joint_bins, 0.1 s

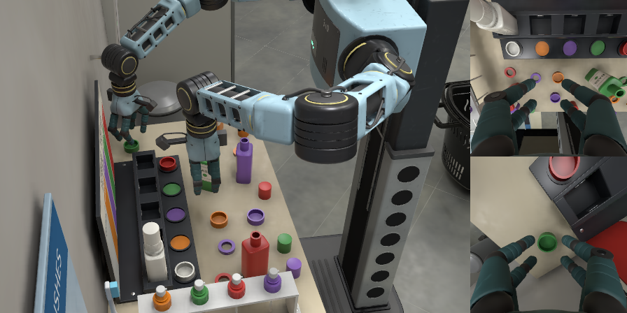R joints 86 17 -110 58 98 -70 -16, 578 -124 862, 0 1 -100, 56 83 0, 39, tips 19 -28 131, 19 27 131, -19 27 131, -19 -27 131. L joints 119 53 -125 120 -80 73 -27, 409 204 977, -1 1 -100, 4 -100 -1, 37, tips 19 27 131, 19 -27 131, -19 -27 131, -19 27 131. Torso joints 722. Base. Camera 460 1059 1789, -10 -75 -66, -99 13 0

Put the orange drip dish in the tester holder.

125 126 128 124 128 130 126 88 128 128 128 128 128 128 128 128 128 128 128 128 112 124 129 129 113 122 139 88 128 128 128 128 128 128 128 128 128 128 128 128 129 128 128 128
